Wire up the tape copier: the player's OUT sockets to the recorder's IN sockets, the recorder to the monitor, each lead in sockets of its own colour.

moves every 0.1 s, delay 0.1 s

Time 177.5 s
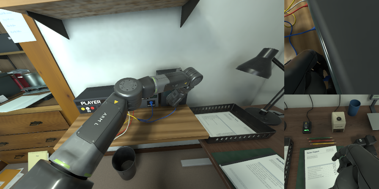C530 R610562268485582555586538467050t515502625i515591625m507543574r490540566l479539560e622535180 L545594373533587536592462506000t517464606i518443608m506455563r490458556l478458551e484542323 E533522

Lt503486493i502513493
Lt503485492i501515491
Lt504484491i497516488
hold
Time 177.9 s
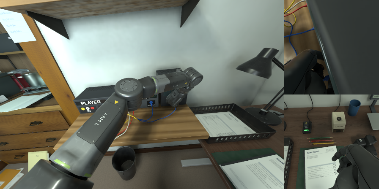C530 R610562268485582555586538467050t515502625i515591625m507543574r490540566l479539560e622534180 L545594373532587536592463507000t516464606i521444608m506455563r490457556l478458551e485542323 E533522

Li502515490
hold
Lt504489494i501510494
L498499501t501497499i500503499
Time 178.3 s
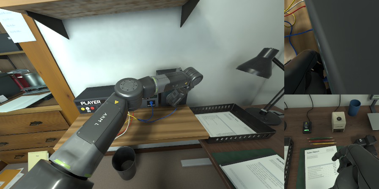C530 R610562268485582555586538467050t515502625i515591625m507543574r490540566l479539560e622534180 L545594373533587536592463507000t516464606i519444608m506455563r490457556l478458551e485542323 E533522

Lt500501500i500499500
L499499500t500501500i500498500
Lt501502500i501498499
Lt501503500i501498500
